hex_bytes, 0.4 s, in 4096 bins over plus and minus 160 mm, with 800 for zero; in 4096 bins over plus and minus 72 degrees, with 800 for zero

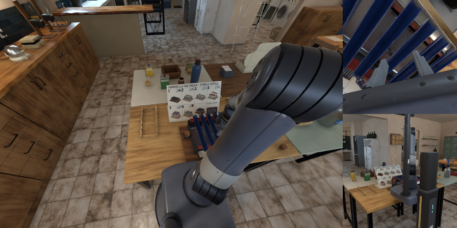R 284 586 340, -1 100 1, -38 0 -93, 53. Base. Head -8 52. Camera 793, 0 79 61, 100 0 0

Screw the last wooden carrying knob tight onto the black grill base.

C386A78028048015EE7CF800800800800800
